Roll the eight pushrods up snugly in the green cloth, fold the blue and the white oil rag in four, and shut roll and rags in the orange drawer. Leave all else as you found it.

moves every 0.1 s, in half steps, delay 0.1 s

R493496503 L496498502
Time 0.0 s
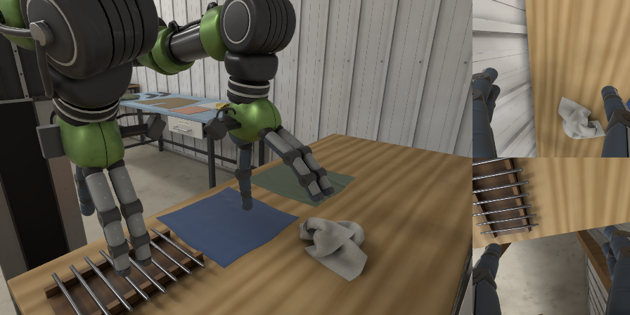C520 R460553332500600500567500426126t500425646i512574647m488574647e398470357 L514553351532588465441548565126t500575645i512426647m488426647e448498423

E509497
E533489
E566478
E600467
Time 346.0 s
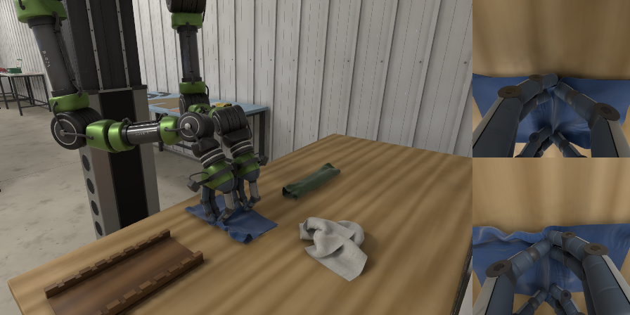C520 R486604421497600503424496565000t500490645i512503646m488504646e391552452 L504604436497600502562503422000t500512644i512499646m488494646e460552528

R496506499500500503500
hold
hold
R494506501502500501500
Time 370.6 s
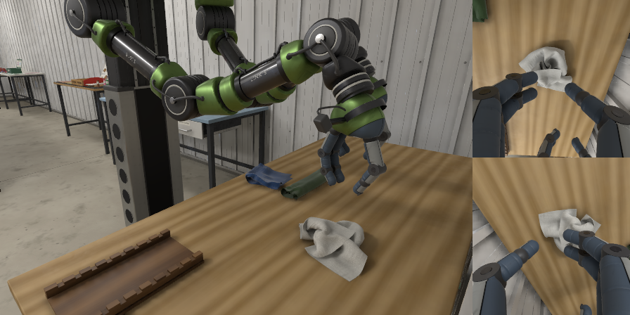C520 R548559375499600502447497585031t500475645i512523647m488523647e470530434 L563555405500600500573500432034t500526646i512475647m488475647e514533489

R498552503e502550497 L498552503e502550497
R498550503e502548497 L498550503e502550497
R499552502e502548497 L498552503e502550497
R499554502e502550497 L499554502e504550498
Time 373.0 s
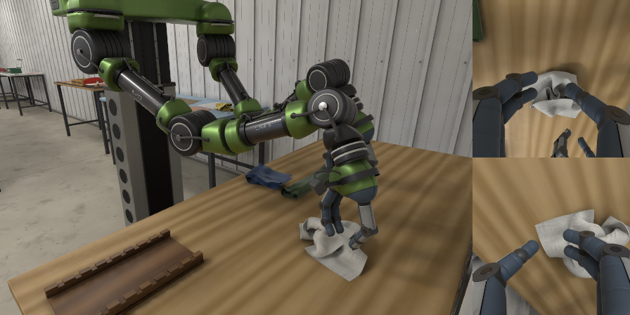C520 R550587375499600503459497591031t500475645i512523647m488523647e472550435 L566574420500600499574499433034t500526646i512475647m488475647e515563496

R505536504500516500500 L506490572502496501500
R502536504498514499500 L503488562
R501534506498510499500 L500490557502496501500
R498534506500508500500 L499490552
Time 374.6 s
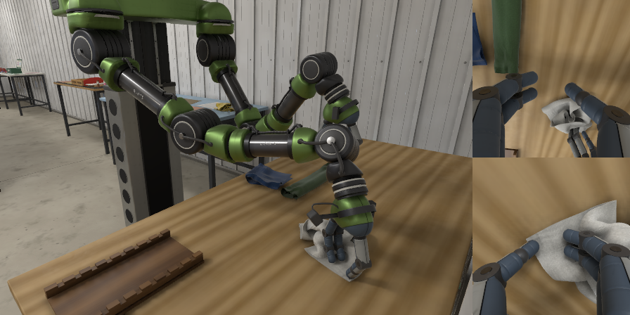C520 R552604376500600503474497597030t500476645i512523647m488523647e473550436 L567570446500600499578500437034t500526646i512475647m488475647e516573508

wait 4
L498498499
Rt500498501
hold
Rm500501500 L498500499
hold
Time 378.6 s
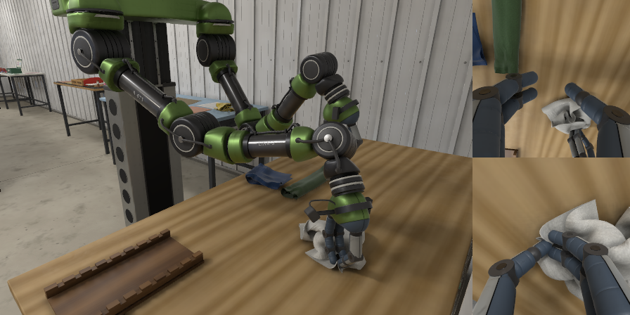C520 R551603379499600504474495596000t500492645i512505647m488501646e472553438 L567570446500600499578500437034t500526646i512475647m488475647e516573508

R491470508
R488466509496496499500
R486464509498494499500
R481460508498490499500
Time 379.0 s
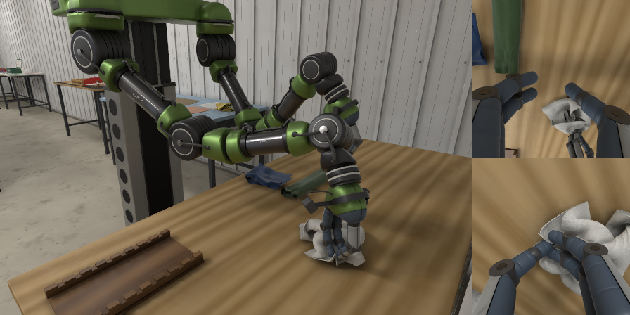C520 R550598380500600502472498596000t500493645i512505647m488500646e471555439 L567570446500600499578500437034t500526646i512475647m488475647e516573508

R476456509498490499500
R474452511498488499500
R472452511500488500500
R472450511499486502500
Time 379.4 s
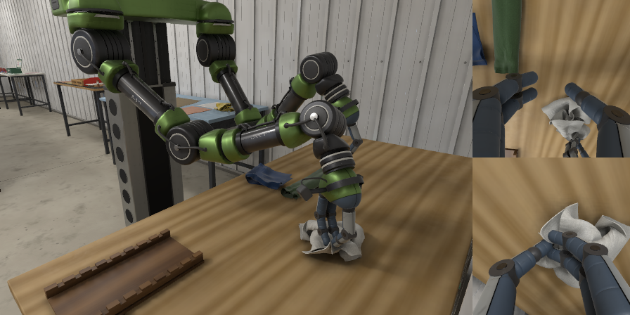C520 R547592381500600501467499594000t500493645i512505647m488500646e469559440 L567570446500600499578500437034t500526646i512475647m488475647e516573508

R472450511499486502500
R473452512498486499500
R474456511498488499500
R478462509500490500500
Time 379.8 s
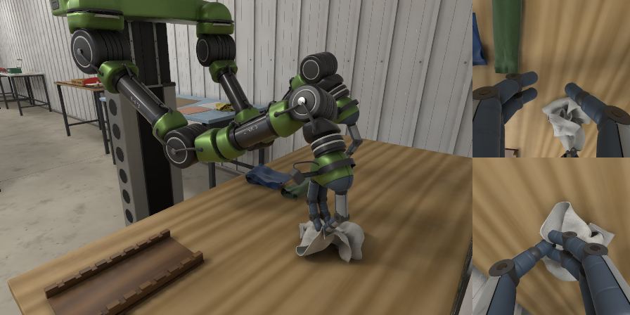C520 R543584383500600501460499591000t500493645i512505647m488500646e467561440 L567570446500600499578500437034t500526646i512475647m488475647e516573508

R482472507
R488482506500496500500
hold
hold
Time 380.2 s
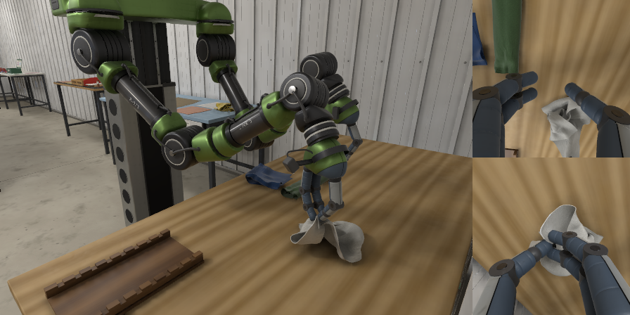C520 R540579384500600500456500590000t500493645i512505647m488500646e466562440 L567570446500600499578500437034t500526646i512475647m488475647e516573508

hold
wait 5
R499494502 L499494502
R499486502e502486497 L499486502e502486497
R497476500e502474497 L499476502e502476497
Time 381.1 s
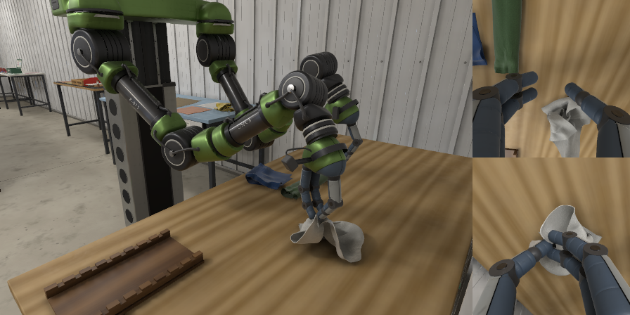C520 R540579384500600500455500589000t500493645i512505647m488500646e466562440 L567570446500600499578500437034t500526646i512475647m488475647e516573508

R497464500e501462498 L499464502e501462498
R497452500e501450498 L496452502e501452498
R499440502e504442498 L496442502e502442497
R499430502e505436496 L497432500e505436494
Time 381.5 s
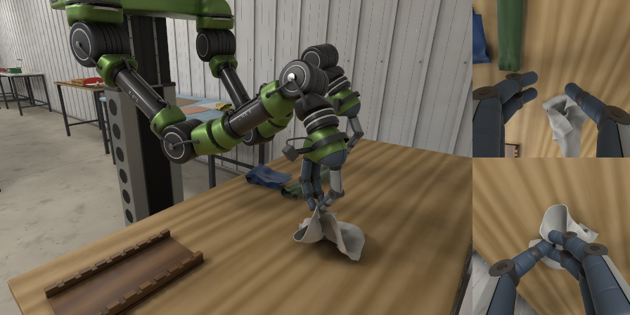C520 R540573384500600500455500589000t500493645i512505647m488500646e466558440 L567564446500600499578500437034t500526646i512475647m488475647e516568508

R499434502e504436498 L499434502e505436494
R499436502e504438498 L499434502e504438495
R498440503e502440497 L499440502e502440497
R498442503e501442498 L499442502e501442498
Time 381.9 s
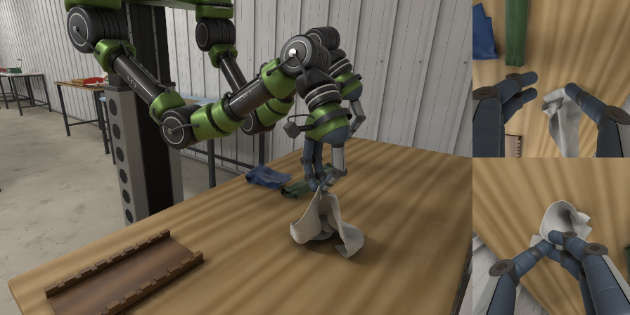C520 R540564384500600500455500589000t500493645i512505647m488500646e466548440 L567555446500600499578500437034t500526646i512475647m488475647e516559507

R496442502e501440498 L499444502e501442498
R497442500e501440498 L498442503e501440498
R497440500e502438497 L498440503e501440498
R499442502e501438498 L499442502e501440498
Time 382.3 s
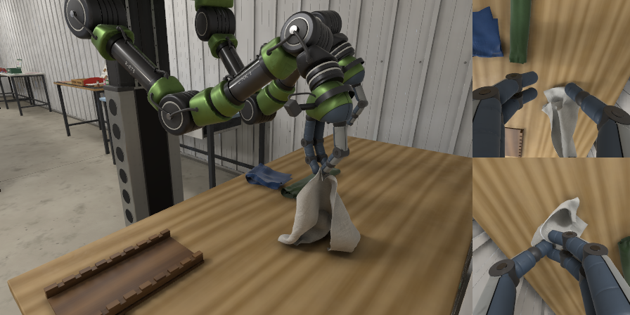C520 R540553384500600500455500589000t500493645i512505647m488500646e466539440 L567544446500600499578500437034t500526646i512475647m488475647e516550507

R499440502e501438498 L497442500e501440498
R499440502e504438498 L497440500e502440497
R499442502e502440497 L497442500e502442497
R499442502e502442497 L499442502e502442497
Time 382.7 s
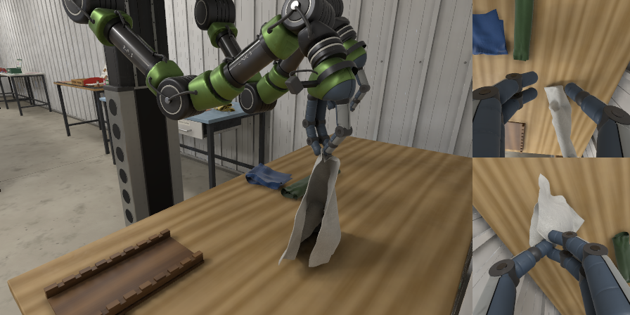C520 R540544384500600500455500589000t500493645i512505647m488500646e466529440 L567535446500600499578500437034t500526646i512475647m488475647e516540507

R496444502e501442498 L499446502e501444498
R496444502e501442498 L498444503e501442498
R496442502e501440498 L498442503e501442498
R499444502e501440498 L498442503e501442498
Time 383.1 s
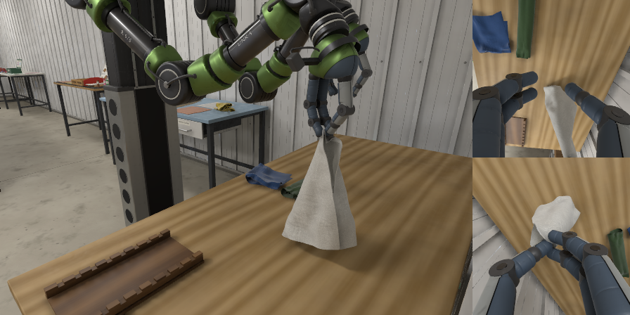C520 R540535384500600500455500589000t500493645i512505647m488500646e466521440 L567526446500600499578500437034t500526646i512475647m488475647e516531507

R499442502e502440497 L499444502e501442498
R499442502e504440498 L499444502e502442497
R499444502e502442497 L499444502e502442497
R499446502e501442498 L497446500e501444498
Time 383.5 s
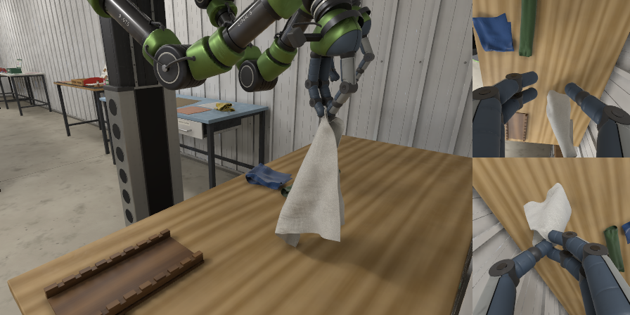C520 R540526384500600500455500589000t500493645i512505647m488500646e466512440 L567517446500600499578500437034t500526646i512475647m488475647e516522507

R498448503e501444498 L496448502e500444500
R496456502e500446500 L496456502e498448503
R496466502e500456500 L498466503e498458503
R497478500 L499478502
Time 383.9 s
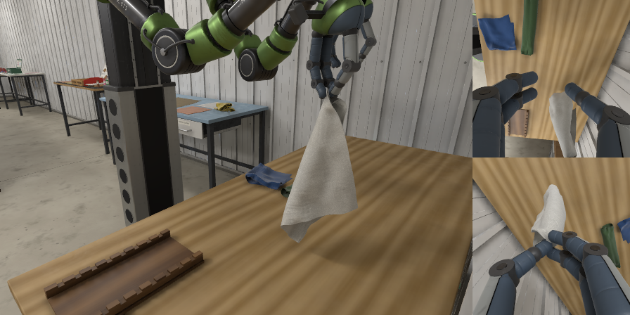C520 R540518384500600500455500589000t500493645i512505647m488500646e466503440 L567509446500600499578500437034t500526646i512475647m488475647e516514508

hold
R499494502
hold
hold
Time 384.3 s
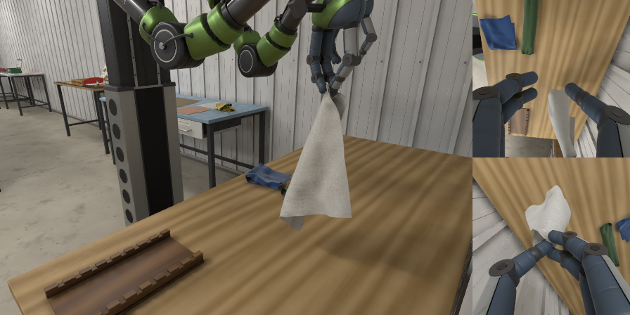C520 R540517384500600500455500589000t500493645i512505647m488500646e466500440 L567508446500600499578500437034t500526646i512475647m488475647e516511508

hold
hold
hold
hold
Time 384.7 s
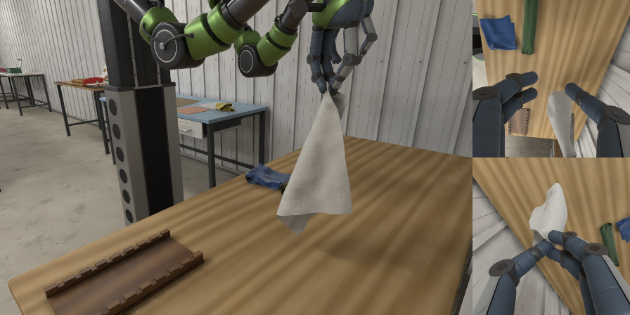C520 R540516384500600500455500589000t500493645i512505647m488500646e466500440 L567508446500600499578500437034t500526646i512475647m488475647e516511508

R495498504 L495504504
R490498507498498499500 L492510504
R482496514497496498500 L486520505
R474496521497494498500 L481530506
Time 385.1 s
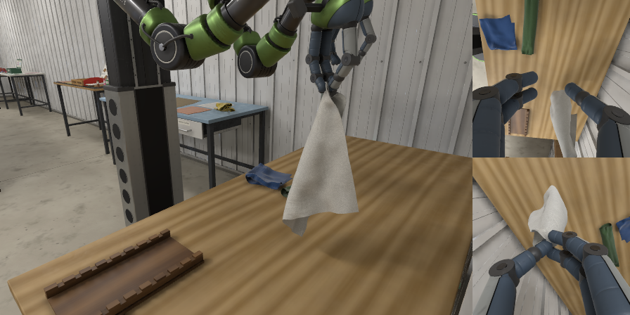C520 R539516385501600500455500589000t500493645i512505647m488500646e465501440 L566509446500600499578500437034t500526646i512475647m488475647e515511508

R466494529495492496500 L473542510
R459494534494490498500 L467554510
R453494540492488497500 L463564512
R449494542491486496500 L460570513500502500500
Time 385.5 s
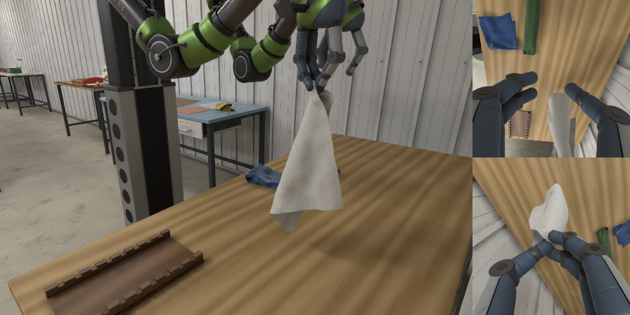C520 R534516389502600497451504587000t500493645i512505647m488500646e461506443 L562516447500600499578500437034t500526646i512475647m488475647e512515512

R446494545492486494500 L458574513
R446494545492486494500 L458576513
R445494544492486494500 L458576513
R445494544492486494500 L458576513
